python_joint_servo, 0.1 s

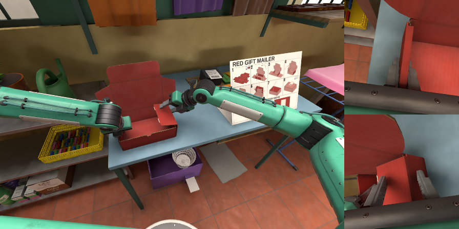R joints 74 28 -78 101 75 -50 61, 615 64 85, 26 69 -68, 29 -72 -63, 56. L joints 108 52 -124 130 56 -75 106, 519 270 22, 44 19 -88, 35 -93 -3, 10. Torso joints 520. Base. Head 4 44. Camera 135 7 514, 72 5 -70, 7 -100 0
right.servo_j([1.292, 0.491, -1.353, 1.770, 1.316, -0.868, 1.057])
right.gripper.move(0.056)
left.servo_j([1.881, 0.908, -2.171, 2.268, 0.972, -1.305, 1.846])
left.gripper.move(0.010)
torso.move(0.520)
base.move(0.000, 0.000, 0.000)
head.move(0.072, 0.768)

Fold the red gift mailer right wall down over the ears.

right.servo_j([1.313, 0.471, -1.373, 1.763, 1.293, -0.904, 1.063])
left.servo_j([1.870, 0.894, -2.179, 2.267, 0.941, -1.315, 1.866])
left.gripper.move(0.008)
